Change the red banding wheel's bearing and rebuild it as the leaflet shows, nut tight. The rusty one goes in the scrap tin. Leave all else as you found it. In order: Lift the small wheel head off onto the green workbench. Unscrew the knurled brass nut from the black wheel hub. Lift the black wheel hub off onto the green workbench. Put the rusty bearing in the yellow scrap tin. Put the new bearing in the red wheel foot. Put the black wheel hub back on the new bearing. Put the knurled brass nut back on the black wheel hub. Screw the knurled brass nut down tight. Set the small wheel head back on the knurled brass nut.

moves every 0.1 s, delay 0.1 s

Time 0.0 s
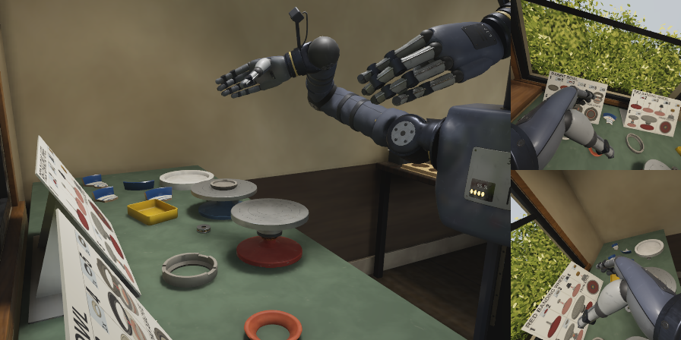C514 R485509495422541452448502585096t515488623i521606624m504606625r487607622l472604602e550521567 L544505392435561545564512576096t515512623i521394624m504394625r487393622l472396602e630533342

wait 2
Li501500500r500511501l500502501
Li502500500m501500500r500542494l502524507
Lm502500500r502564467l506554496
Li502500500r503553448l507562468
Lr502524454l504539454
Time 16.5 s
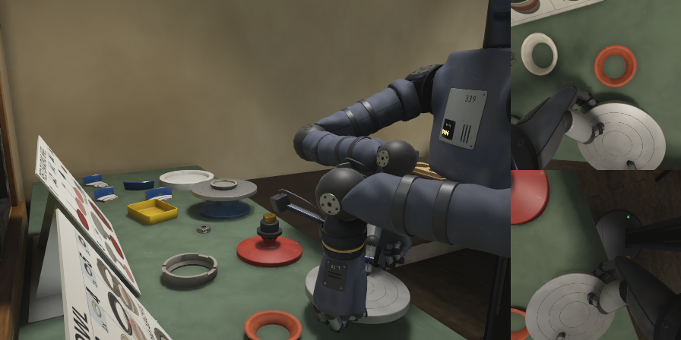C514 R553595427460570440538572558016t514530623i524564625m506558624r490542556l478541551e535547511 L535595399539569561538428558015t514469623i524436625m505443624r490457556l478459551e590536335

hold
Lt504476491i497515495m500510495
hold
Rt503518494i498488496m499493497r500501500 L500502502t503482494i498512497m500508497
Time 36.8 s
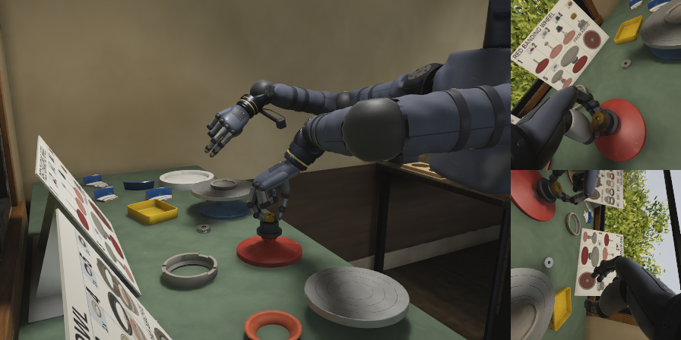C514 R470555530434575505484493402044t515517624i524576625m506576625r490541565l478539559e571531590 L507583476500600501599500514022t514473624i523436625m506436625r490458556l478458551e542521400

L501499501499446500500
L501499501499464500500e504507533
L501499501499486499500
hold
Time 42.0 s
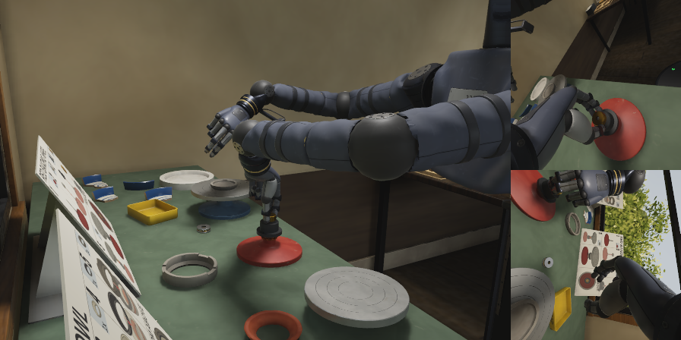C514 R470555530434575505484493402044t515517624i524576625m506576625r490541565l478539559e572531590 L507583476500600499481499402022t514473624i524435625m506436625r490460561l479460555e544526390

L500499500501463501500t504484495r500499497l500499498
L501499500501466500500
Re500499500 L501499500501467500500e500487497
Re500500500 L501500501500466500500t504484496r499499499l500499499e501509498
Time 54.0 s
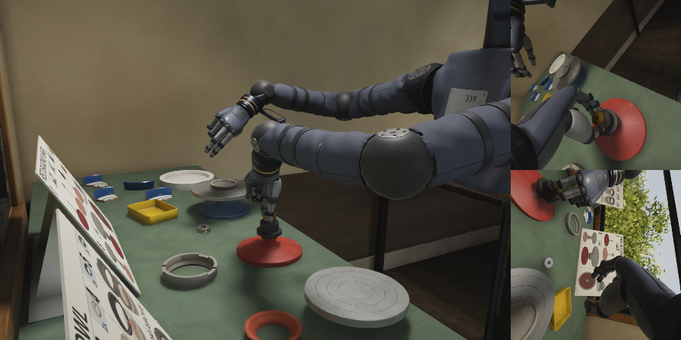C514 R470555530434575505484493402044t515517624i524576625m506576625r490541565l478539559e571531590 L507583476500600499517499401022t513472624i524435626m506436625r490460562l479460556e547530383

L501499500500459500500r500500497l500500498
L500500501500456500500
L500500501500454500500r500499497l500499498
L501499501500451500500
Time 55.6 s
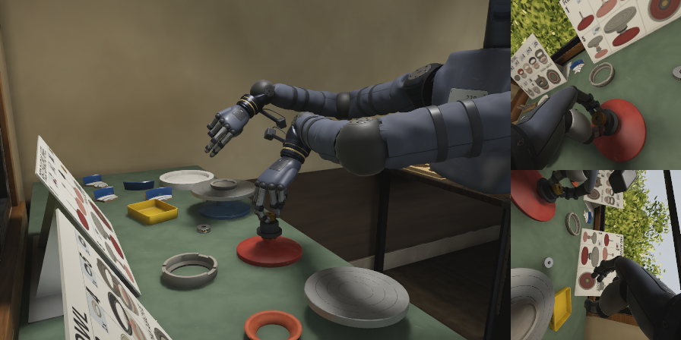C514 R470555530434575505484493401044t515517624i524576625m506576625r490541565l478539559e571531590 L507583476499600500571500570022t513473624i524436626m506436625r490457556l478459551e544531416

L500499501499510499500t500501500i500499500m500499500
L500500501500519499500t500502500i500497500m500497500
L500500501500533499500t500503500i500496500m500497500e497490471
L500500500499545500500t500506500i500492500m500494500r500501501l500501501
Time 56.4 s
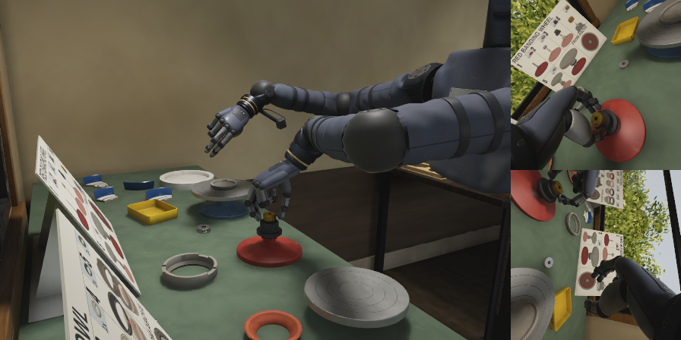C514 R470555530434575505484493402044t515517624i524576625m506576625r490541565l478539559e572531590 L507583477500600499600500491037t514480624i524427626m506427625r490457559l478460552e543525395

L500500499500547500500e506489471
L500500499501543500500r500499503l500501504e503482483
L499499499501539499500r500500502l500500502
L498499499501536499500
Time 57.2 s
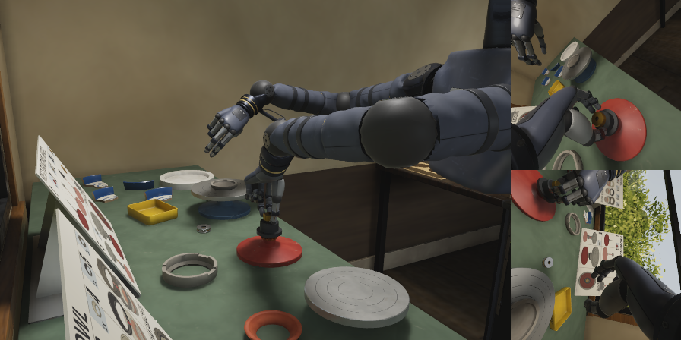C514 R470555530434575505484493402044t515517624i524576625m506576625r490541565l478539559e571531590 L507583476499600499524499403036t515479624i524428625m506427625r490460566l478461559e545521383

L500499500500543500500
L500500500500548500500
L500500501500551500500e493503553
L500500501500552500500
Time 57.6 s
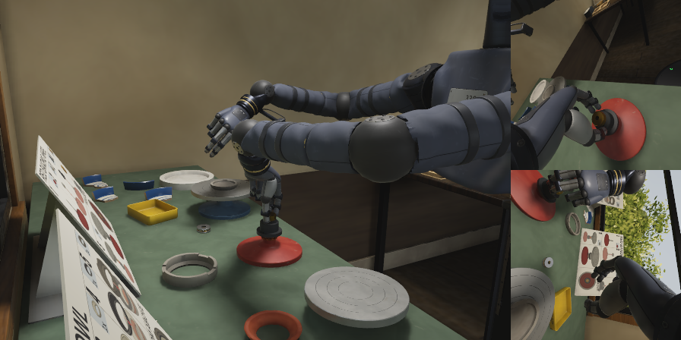C514 R470555530434575505484493402044t515517624i524576625m506576625r490541565l478539559e571531590 L507583476500600499462499408036t515479624i524428625m506427625r490460566l478461559e543528394

L500500500500539500500
L501500500499519500500
hold
hold
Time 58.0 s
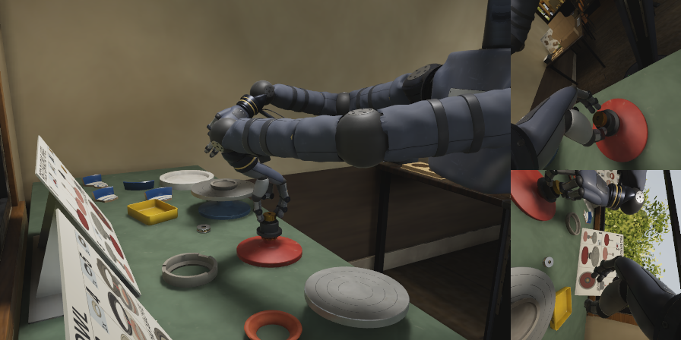C514 R470555530434575505484493402044t515517624i524576625m506576625r490541565l478539559e571531590 L507583477500600501419500441036t515479624i524428625m506427625r490460566l478461559e543527413

hold
hold
Lt500495500i500504500m500504500
L500500500500499500500
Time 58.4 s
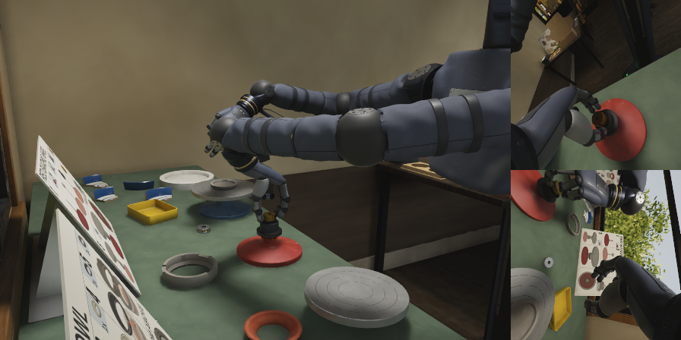C514 R470555530434575505484493402044t515517624i524576625m506576625r490541565l478539559e571531590 L507583476500600500419500441036t515479624i524428625m506427625r490460566l478461559e543527414

Lt500495500i500504500m500504500
L500500499500499500500t500496500i500504500m500504500
L500500500500498500500t500501500i500504500m500504500
L500499500500496500500t500501500i500504500m500504500
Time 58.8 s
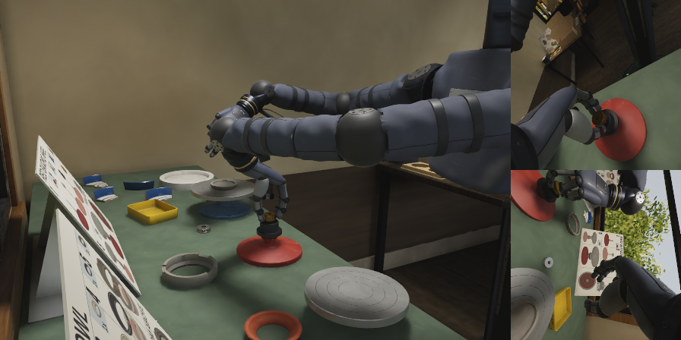C514 R470555530434575505484493402044t515517624i524576625m506576625r490541565l478539559e571531590 L507583476500600500420500440027t515474625i524433625m506432625r490460566l478461559e542527413

L500499500500487500500i500499500m500504500
L500500500500476500500m500504500e500499468
L500500499500463500500m500505500
L500500498500454500500t501494499i499503500m500501499
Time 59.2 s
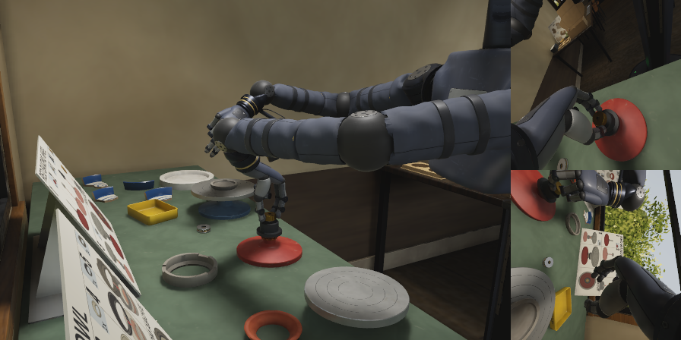C514 R470555530434575505484493402044t515517624i524576625m506576625r490541565l478539559e571531590 L507583477500600499433499426026t515476625i524433625m506436625r490460566l478461559e542527406

L500500498501452501500t501487497i499506499m500504498r500500498l501500498
L500499499501454501500t502482495i499509498m500507496r500500497e505479461
L501499500501459500500m499509496l501500497
L501499500501464500500t502484496i499509498r500500497
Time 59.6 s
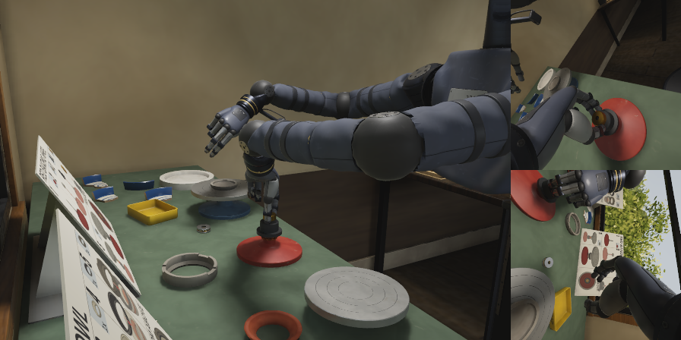C514 R470555530434575505484493401044t515517624i524576625m506576625r490541565l478539559e571531590 L507583476500600499494499400023t514473624i524434625m506436625r490460564l479461558e544523387

L501499501501467501500m499509497r500500497l501500498
L501499501501469501500t503484496m500509497l500500498
L501499500500469500500r500500497l500500498e500496498
Re501501500 L501500501500468499500e501519498
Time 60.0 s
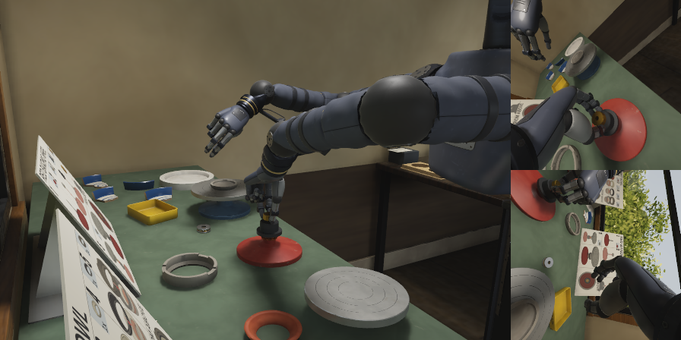C514 R470555530434575505484493402044t515517624i524576625m506576625r490541565l478539559e571531590 L507583476499600500543500410022t513473624i524436625m506437625r490460561l479461555e545512383

L501500501500465500500r500499497l500499498e501534502
L501499500500458501500
L501500501500451500500
L500500501500448500500i498508497r499499498l500499498
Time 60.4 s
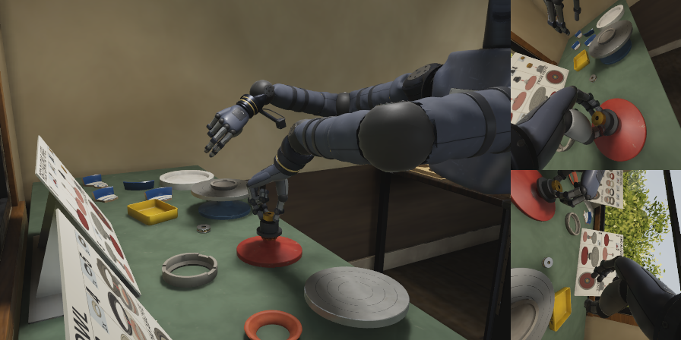C514 R470555530434575505484493401044t515517624i524576625m506576625r490541565l478539559e571532590 L507583476500600500583500444022t514473624i524436625m506436625r490459558l479460553e545522384

L500499501499448500500
L500499501499448500500
L500499502499448501500t504483496r500498499l500499499e498509550
L500499502499448500500e500503550
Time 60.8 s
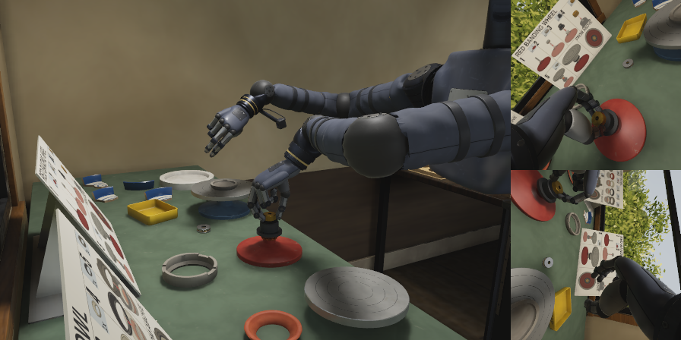C514 R470555530434575505484493402044t515517624i524576625m506576625r490541565l478539559e571532590 L507583476500600501599500517022t513473624i524436625m506437625r490458556l478459551e543528400

L501499501499455500500
L501499501499474500500
L500499501499491500500
Lt506483495
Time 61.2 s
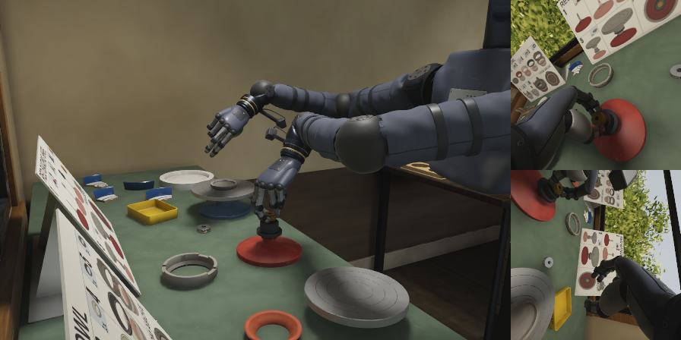C514 R470555530434575505484493402044t515517624i524576625m506576625r490541565l478539559e571532590 L507583476499600500572500570022t513473624i524436625m506436625r490457556l478458550e543530415

hold
Lt504489498i499505499m500506498
L500500501500501499500t500497500i500501500m500501500
L500499501500505499500t499501500i500499500m500499500
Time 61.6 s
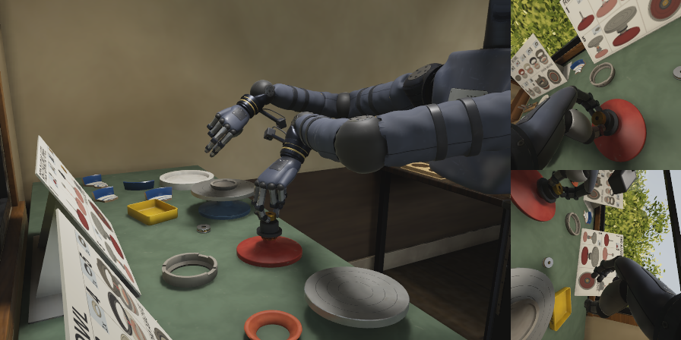C514 R470555530434575505484493402044t515517624i524576625m506576625r490541565l478539559e571532590 L507583476499600500571501571022t514473624i524435625m506436626r490457556l478458550e543530416

L500500501499512499500t499502500i500498500m500498500
L500500501499521500500t500504500i500497500m500497500
L500500500500535500500t500505500i500495500m500494500r500501501l500500501e497490469
L500500499500545499500t501504500m500493499r500502504l500502504
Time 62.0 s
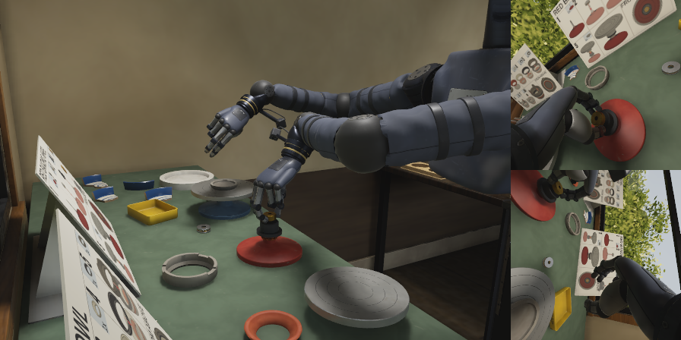C514 R470555530434575505484493402044t515517624i524576625m506576625r490541565l478539559e571532590 L507583477499600499582501557027t513475625i524433625m506433626r490457556l478458550e543529412

L501500498500549499500i500496500l501503504e500486457
L501500499500550500500m500498499r500502506l501501503
L500500500500551500500t501500500r500500504l501502503
L500500499500550499500m501501500r500500504l501502503e507491463
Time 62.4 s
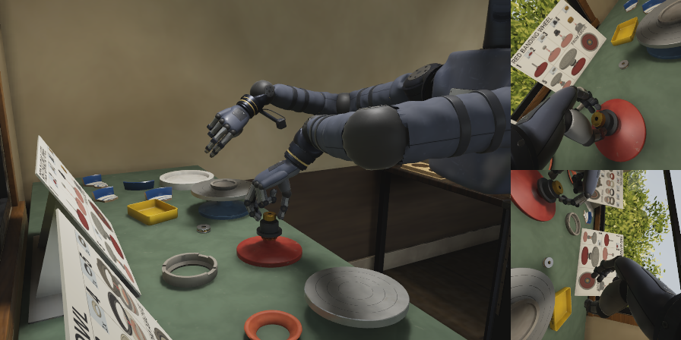C514 R470555530434575505484493402044t515517624i524576625m506576625r490541565l478539559e571532590 L507582477499600499600500491037t514479625i524428625m506426625r490459560l478460554e543524394

L500500499500546499500r500500503l501501503
L500499499501543500500e504487482
L500500499501539499500r500500502
L498499499501535500500r500500502l500500501
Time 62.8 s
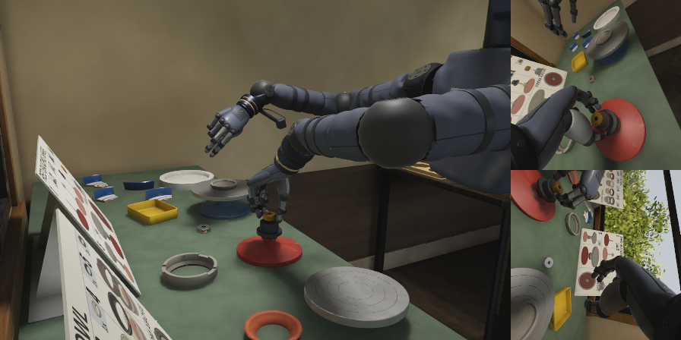C514 R470555530434575505484493402044t515517624i524576625m506576625r490541565l478539559e572532590 L508583477500600499570499429036t515479625i524428625m507427625r490459564l479462558e545519383

L499500500501534500500
L499500500500534499500l500500501
L500500500500535499500l500499501e498513511
L500500500500537500500
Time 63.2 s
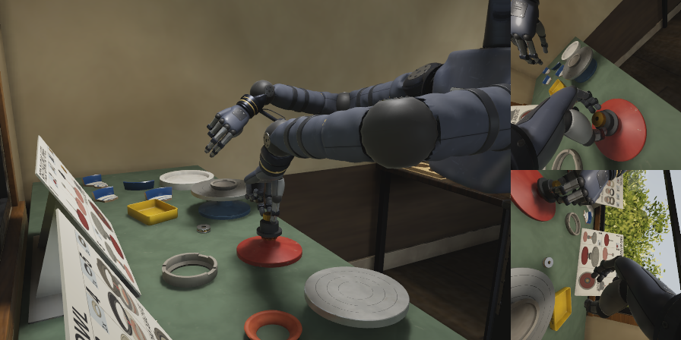C514 R470555530434575505484493402044t515517624i524576625m506576625r490541565l478539559e572531590 L507582476500600499526499403036t515479625i524428625m507427625r490459566l479462559e545521383

L500500500500542500500
L500501500500548500500
L500500500500550500500e493504549
L500500501500547500500
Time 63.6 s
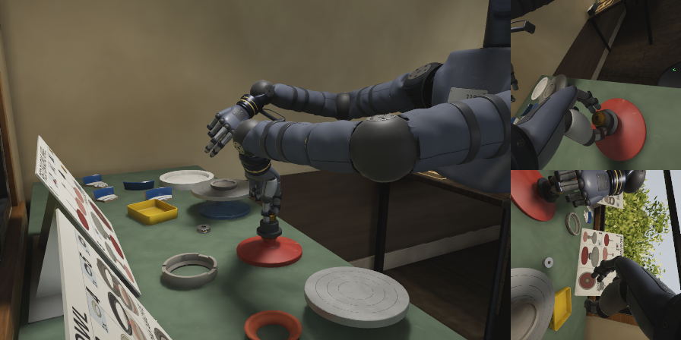C514 R470555530434575505484493402044t515517624i524576625m506576625r490541565l478539559e572531590 L507583476500600499465499406036t515479625i524428625m507427625r490459566l479461560e544527394

L501499501500530500500
L501499500
L500500498499502501500
hold
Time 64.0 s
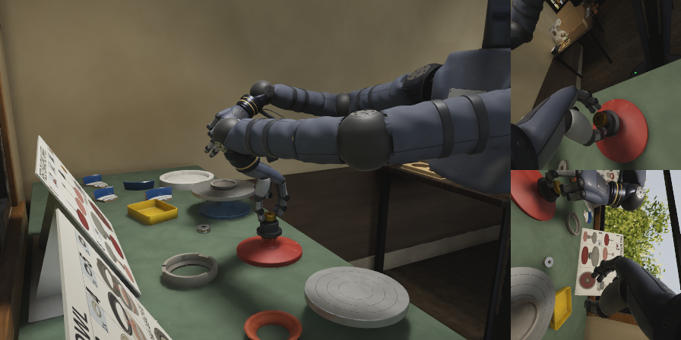C514 R470555530434575505484493402044t515517624i524576625m506576625r490541565l478539559e571532590 L507582477500600501428501431036t515479625i524428625m507427625r490459566l479461560e542527408

Lt500495500i500504500m500504500
L499500500t500494500i500505500m500505500
L500500499499499500500t500494500i500505500
L500500499t500495500i500505500m500505500
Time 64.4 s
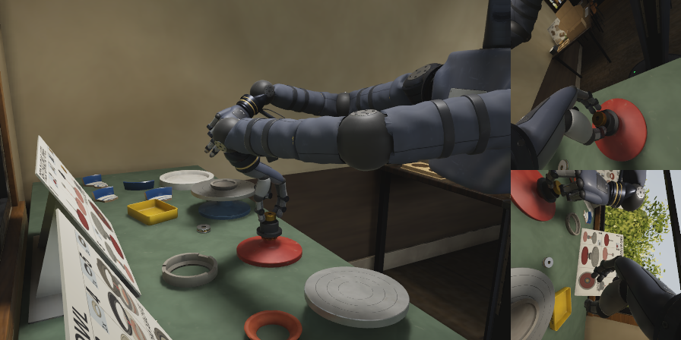C514 R470555530434575505484493402044t515517624i524576625m506576625r490541565l478539559e571532590 L507582477500600500427500431030t515476625i524431625m507430625r490459566l479461560e542527408

Lt501500500i500505500m500505500
L500500500500498500500i500501500m500505500
L500500500500495500500t501495499i499502500m500501500
L500500499500487500500t501487497i499504499m499502499r500500498l500500498
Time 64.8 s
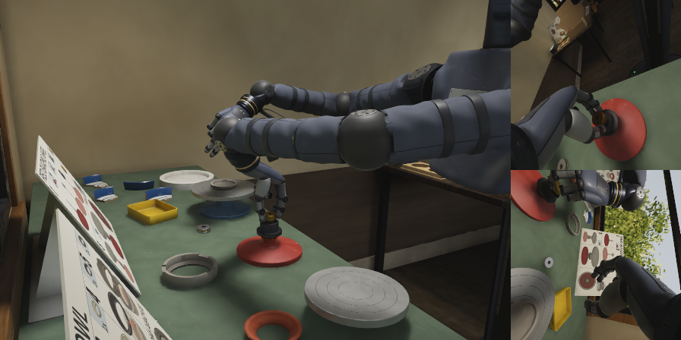C514 R470555530434575505484493402044t515517624i524576625m506576625r490541565l478539559e571532590 L507582476500600499429499430025t515475625i524434626m507435626r490459566l479461560e542527408

L500500499500476500500t501481495i499508498m499505497r500500497e502501470
L500500499501464500500t502483495l501500497
L500500500501456501500t503487497i499507498m500505498r500500497e505493455
L501499500501455501500t503487497r500500497l501499497
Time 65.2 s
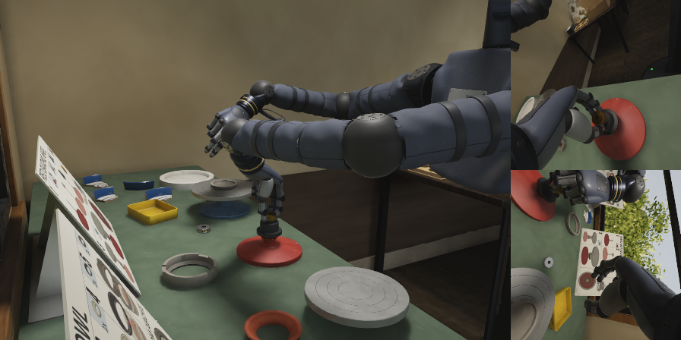C514 R470555530434575505484493402044t515517624i524576625m506576625r490541565l478539559e571532590 L507583476500600499456499410022t513472624i524434626m506435625r490459564l479461557e543527397

L501499500501457500500t503485496i498508497m500506498e504475470
L501499501501461500500t503483495i498509497m500507497r500500497l500500498
L501499501500465500500t504482495r500500497l500500498
L501499501501468500500l500500498e500480497
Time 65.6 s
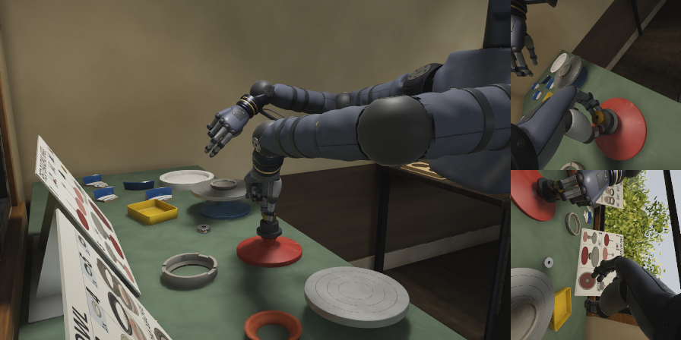C514 R470555530434575505484493402044t515517624i524576625m506576625r490541565l478539559e571532590 L507583476499600499518499402022t513472624i524434625m506435625r490459561l479460555e545518383

Re500500500 L501500501501468500500r500499497l500499498e501499497
L501500501500465500500e502522497
L500499501500463500500e501532503
L500499501500459500500r499499499l500499499
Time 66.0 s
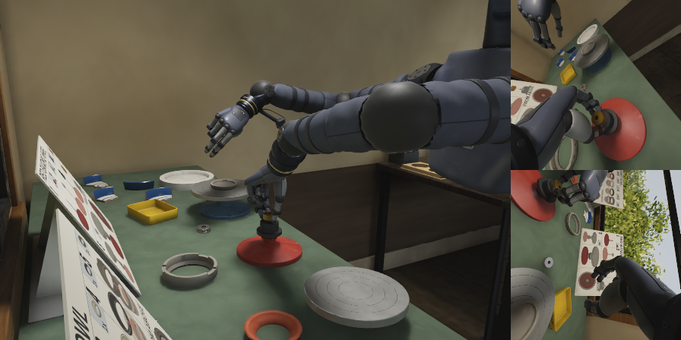C514 R470555530434575505484493402044t515517624i524576625m506576625r490541565l478539559e571531590 L507583476500600499562500421022t512472624i524434625m506435625r490459557l479459552e545517382

L500499501500454500500
L499499501499450501500
L500499501499450501500
L499499501499450501500e495509544
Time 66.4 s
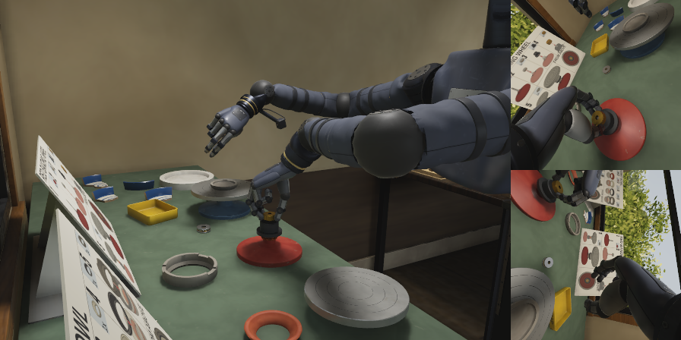C514 R470555530434575505484493402044t515517624i524576625m506576625r490541565l478539559e571532590 L507583476500600500597500475022t513472624i524434625m506435625r490458557l478458551e544525390

L499499501499450500500
L499499501499450500500t506482495r500499499e500507547
L499499501499451500500e502504546
L499499501499466500500
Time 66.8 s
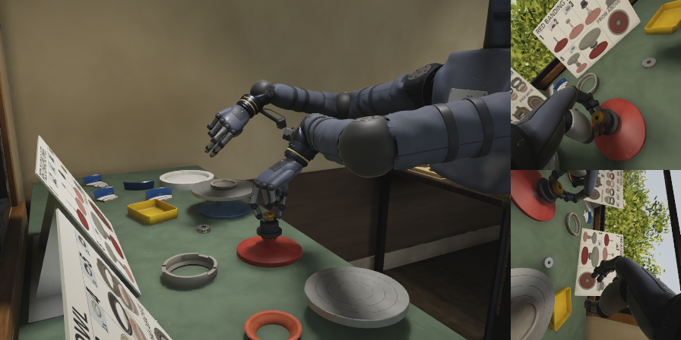C514 R470555530434575505484493402044t515517624i524576625m506576625r490541565l478539559e571532590 L507583476500600500589500546022t513472624i524434625m506435625r490458557l478458551e543529408

L499499500499485500500
hold
hold
L499499500499501500500t505485496i499508498m500506498
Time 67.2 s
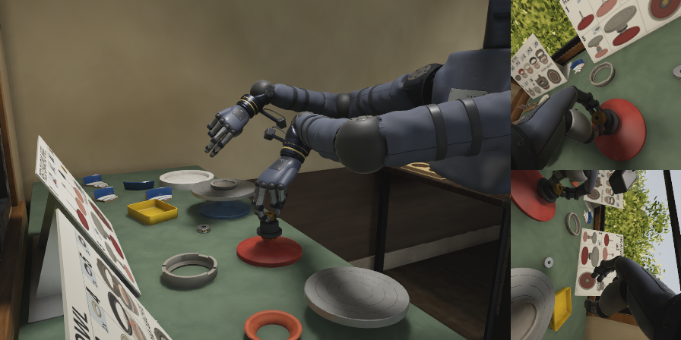C514 R470555530434575505484493402044t515517624i524576625m506576625r490541565l478539559e571532590 L507582476499600500571500571022t513472624i524434625m506435625r490457556l478458551e543530416

L499499500499504500500t502494498i499503499m500503499
L499499500500510499500t500501500i500499500m500499500
L499499500500519499500t500502500i500498500m500498500
L499500500499534499500t500503500i500497500m500497500e497489471
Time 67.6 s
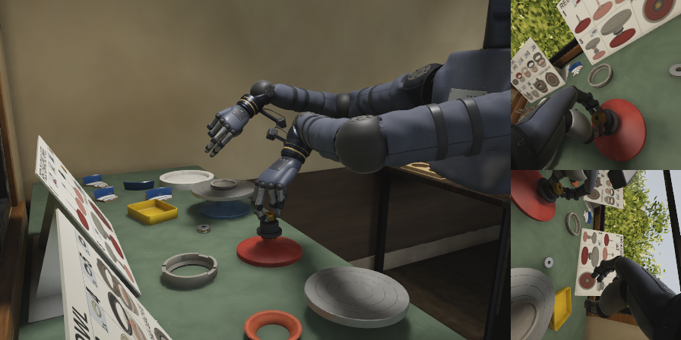C514 R470555530434575505484493402044t515517624i524576625m506576625r490541565l478539559e571532590 L507582476499600500576501565024t513473624i524434625m506434625r490457556l478458551e543530414

L500500500499547500500t500503500i500496500m500496500
L501500499500554500500t500505500i500496500m500495500r500501504l501502502e501488451
L501500498500555499500t501504500i500497500l501503503
L500500498500555499500t502502500m500498500r500502507l500502505e506488456
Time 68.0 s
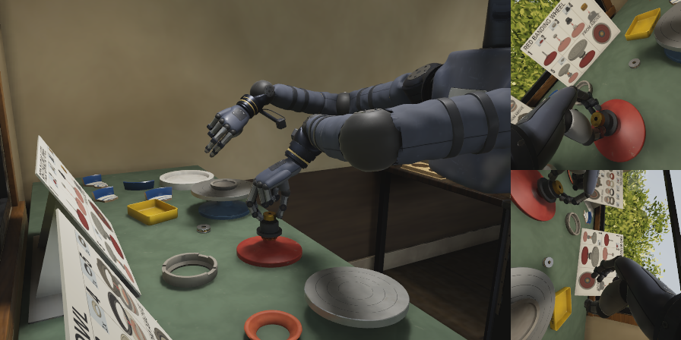C514 R470555530434575505484493402044t515517624i524576625m506576625r490541565l478539559e572532590 L507582477499600499600501508032t513477624i524430625m506430625r490457557l478459551e542525399

L500500499500554499500
L500500500500548500500r500499503l500500502e505485475
L499499500501541500500r500500502l501500502
L499499499501538499500r500500502
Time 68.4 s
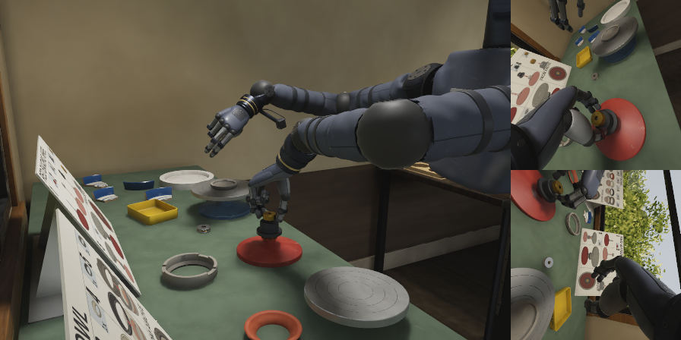C514 R470555530434575505484493402044t515517624i524576625m506576625r490541565l478539559e571532590 L507583476500600498577499436036t515479624i524428625m506428625r490459563l478461556e545520384

L499500499500536499500r500501503
L498500499500535500500r500501501l500500502
L499500500500534499500r500501501
L500500501501538499500e500531514
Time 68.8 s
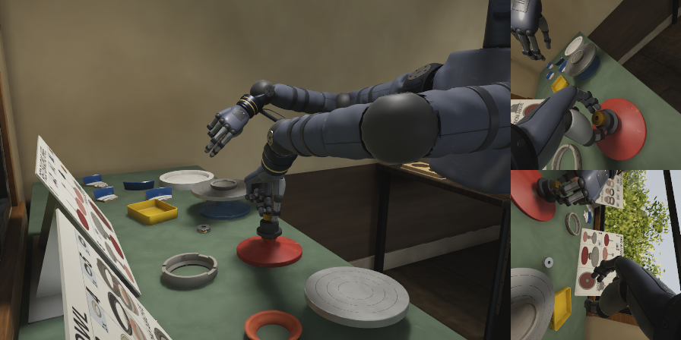C514 R470555530434575505484493402044t515517624i524576625m506576625r490541565l478539559e571532590 L507582476499600499532499405036t515479624i524428625m506428625r490460566l479461558e545519382

L500500501501542500500e500537523
L501501500501537500500
L501500500500521500500
L500499500
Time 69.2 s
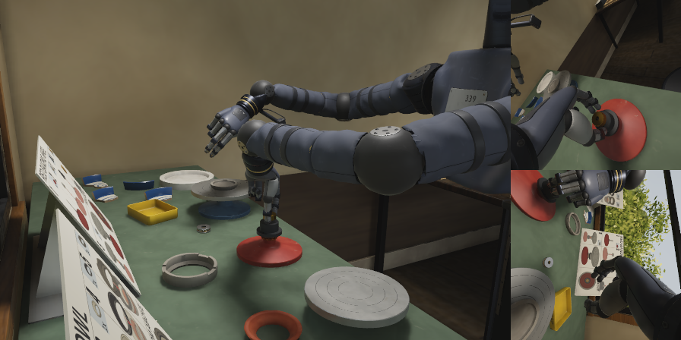C514 R470555530434575505484493402044t515517624i524576625m506576625r490541565l478539559e572532590 L507582476500600500477500403036t515479624i524428625m506428625r490460566l478461559e545531390

hold
hold
hold
Lt500497500i500502500m500502500
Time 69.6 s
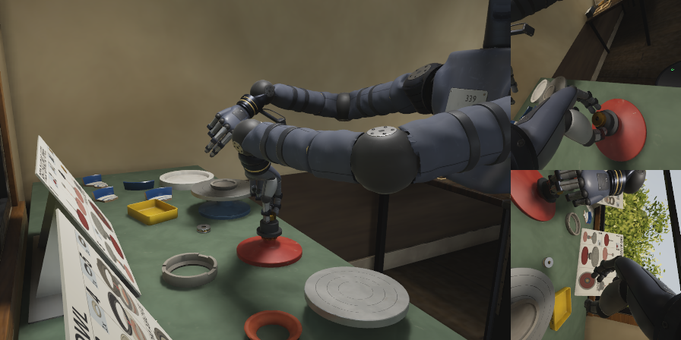C514 R470555530434575505484493402044t515517624i524576625m506576625r490541565l478539559e571532590 L507582476500600500472500404036t515479624i524428625m506428625r490460566l478461559e545531392

L500500500t500495500i500505500m500504500
L500500499500499500500t500495500m500504500
Lt500495500i500505500m500504500
L500500500500498500500t500495500i500505500m500504500
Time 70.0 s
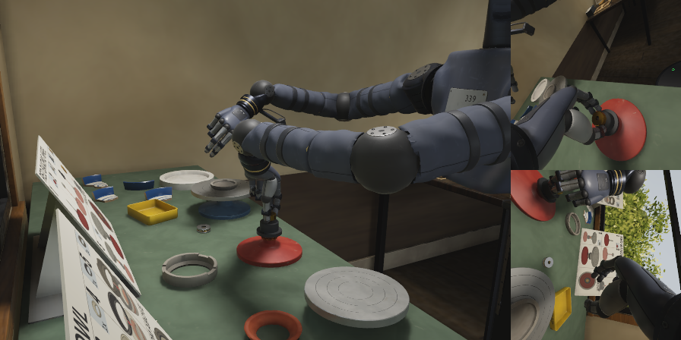C514 R470555530434575505484493402044t515517624i524576625m506576625r490541565l478539559e571532590 L507582476500600500472500404028t515475624i524432625m506431625r490460566l478461559e545531392

L500500501500496500500t500501500i500500501m500504500
L500500500500487500500t500501500i500499500m500504501
L500500500500476500500m500505500
L501500499500468500500t500497499i500503499m500500499
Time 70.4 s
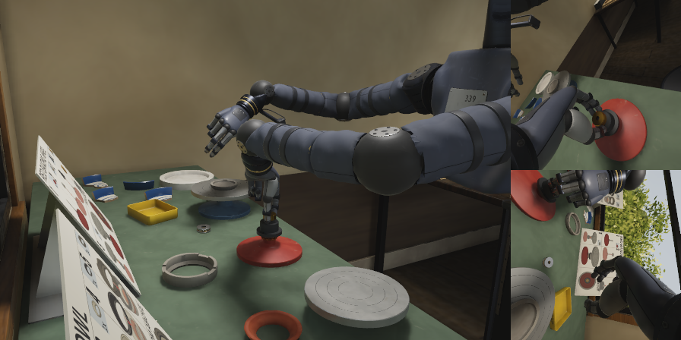C514 R470555530434575505484493402044t515517624i524576625m506576625r490541565l478539559e571532590 L507582476500600499486499401026t515476625i524433626m506435626r490460566l478461559e545531390

L501499499500464500500t501490498i499507499m500502498r500500499l501500499
L501499499500462500500t501484496i499510498m500505497r500500497l501500497
L500499500500461501500t502482495i499510497m499509496e504505491
L500499500501460501500r500500497
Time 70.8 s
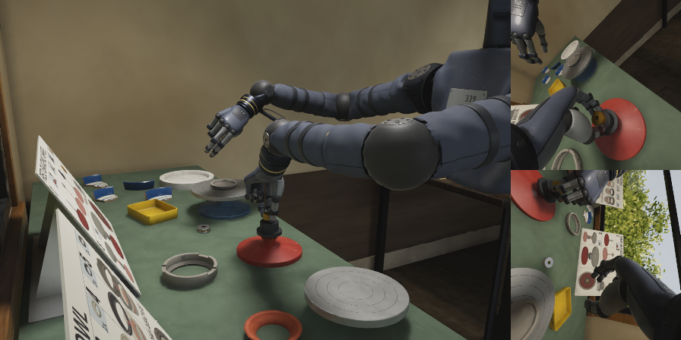C514 R470555530434575505484493402044t515517624i524576625m506576625r490541565l478539559e572532590 L507582476500600499539499408023t514473624i524435626m506435625r490460564l479461557e546527382

L500499500501458500500i498510497r500500497l501499497
L500499500500454500500m500508497
L500499501500451500500t503484496r500500497
L500498501500448501500r500500497l500500498
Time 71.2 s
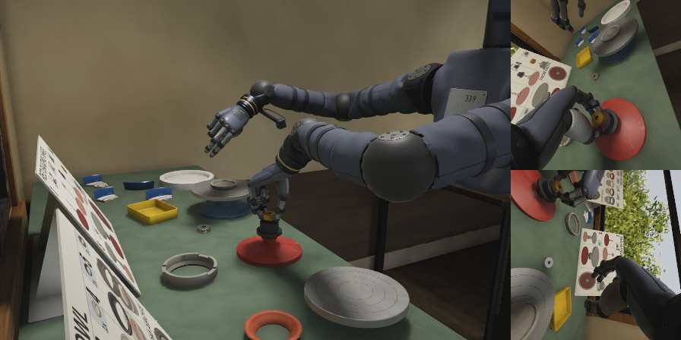C514 R470555530434575505484493402044t515517624i524576625m506576625r490541565l478539559e571532590 L507582476500600500586500450022t514472624i524435625m506436624r490460561l479460554e547532383

L500498500500446501500
L500498500500446500500e496510548
L500499501499446500500r500499498l500499499e495495550
L500498501499446500500e494480551
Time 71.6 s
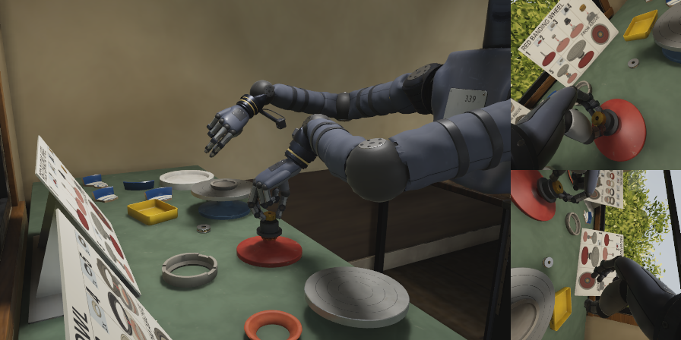C514 R470555530434575505484493402044t515517624i524576625m506576625r490541565l478539559e571532590 L507582476500600501597500526022t514473624i524436625m506436625r490460559l479460553e545537399

L500498500499454500500e496478543
L500498500499474500500
Lt504483495r499499499l500499499
hold
